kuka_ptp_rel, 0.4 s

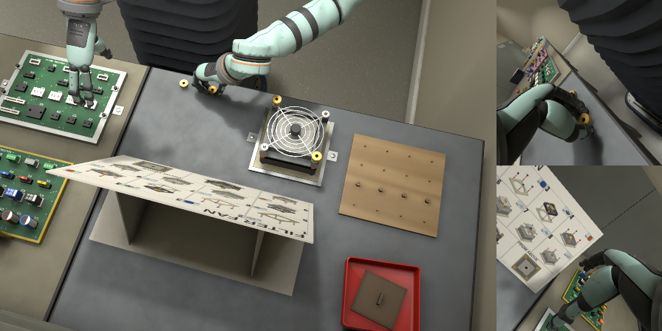R joints 122 25 -119 104 -126 59 -81, 462 15 244, 0 0 -100, 100 0 0, 81, tips 13 -10 103, 18 89 104, 3 90 105. L joints 8 40 -33 109 91 -81 -34, 300 156 14, 1 0 -100, 2 100 0, 14, tips 13 -24 105, 21 -51 105, 5 -50 105. Torso joints 375. Base. Camera 841 386 933, -38 -10 -92, -25 97 0

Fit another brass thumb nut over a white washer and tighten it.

R: PTP_REL {A1 0.15, A2 0.09, A3 0.03, A4 0.22, A5 -0.03, A6 0.08, A7 0.09}
L: PTP_REL {A1 -4.66, A2 2.06, A3 6.03, A4 16.11, A5 -12.03, A6 -0.23, A7 30.52}
L: GRIP(0.3)
